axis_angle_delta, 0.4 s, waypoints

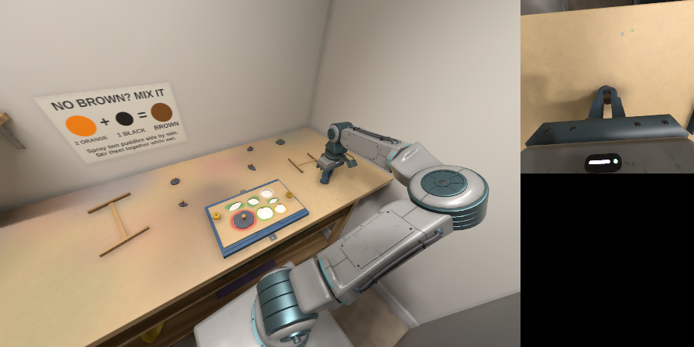R 327 -433 20, 0 -1 -100, 2 100 -1, 12. Base. Head -31 40. Camera -4 106 533, 65 -40 -65, -52 -85 0

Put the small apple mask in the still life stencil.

position: -0.6 6.6 3.8; rotation: 0.02 0.02 1.00 11.2; gripper: 0.0
base: 0.0 0.0 0.0
